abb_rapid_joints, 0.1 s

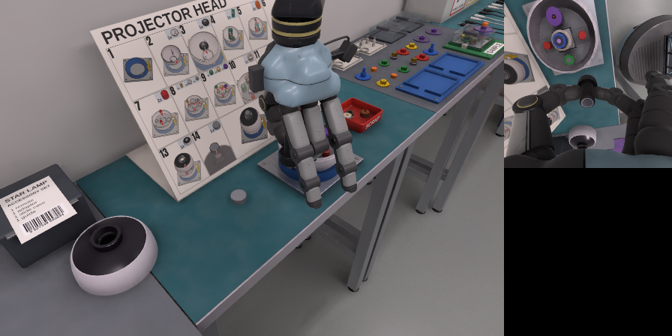R joints 86 62 78 118 -70 68 -129, 542 -294 102, 0 -1 -100, -91 42 0, 17, tips 0 -23 157, 30 105 171, 0 18 159, -30 107 170. Torso joints 480. Camera 313 73 439, 49 -57 -66, -78 -62 -4
MoveAbsJ [85.7,62.5,77.9,118.4,-70.1,67.6,-129.3], vmax, fine, tool0;
g_MoveTo 17.3;
Set_thumb [0.0,-22.6,157.2];
Set_index [30.3,105.3,171.3];
Set_middle [0.0,18.0,159.3];
Set_ring [-30.3,107.5,170.5];
Set_torso [479.6];

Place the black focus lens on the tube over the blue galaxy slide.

MoveAbsJ [87.8,61.5,79.6,113.7,-66.9,70.5,-132.9], vmax, fine, tool0;
g_MoveTo 2.6;
Set_thumb [0.0,-18.3,155.5];
Set_index [30.3,99.3,175.0];
Set_middle [0.0,12.2,156.8];
Set_ring [-30.3,103.7,172.6];
Set_torso [478.8];
